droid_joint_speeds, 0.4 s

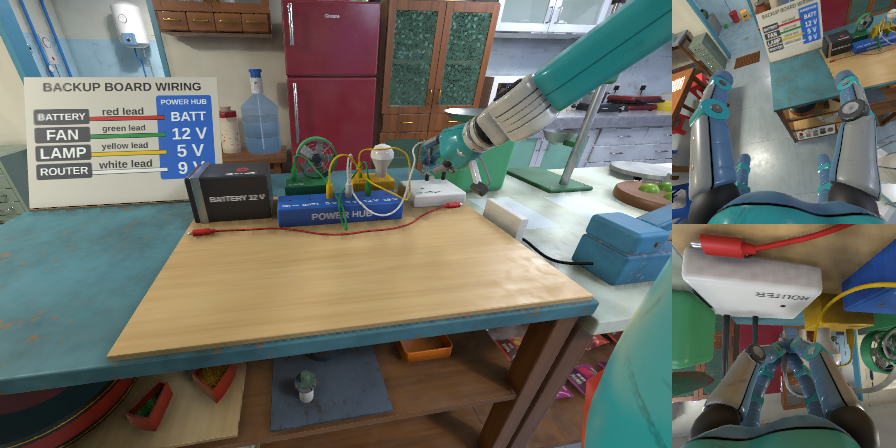R joints 35 105 -77 111 -3 -30 76, 429 -622 101, 75 -30 -59, 65 48 58, 5, tips 0 -5 123, 9 0 125, 0 13 122, -13 0 122. L joints 5 74 51 132 -74 81 -51, 341 368 429, 72 -48 -50, -29 -86 42, 126, tips 0 73 123, 73 0 123, 0 -73 123, -73 0 123. Torso joints 471. Base. Head -44 28. Camera 142 -63 272, 64 -61 -47, -69 -72 0

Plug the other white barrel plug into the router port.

[-0.07, -0.11, 0.00, -0.08, -0.13, -0.04, 0.11, 1.00, 0.000, 0.000, 0.000, 0.000, 0.000, 0.000, 0.000, 0.000, 0.000, 0.000, 0.000, 0.000, 0.00, 0.00, 0.00, 0.00, 0.00, 0.00, 0.00, 0.00, 0.000, 0.000, 0.000, 0.000, 0.000, 0.000, 0.000, 0.000, 0.000, 0.000, 0.000, 0.000, 0.000, 0.000, 0.000, 0.000, 0.00, 0.00]
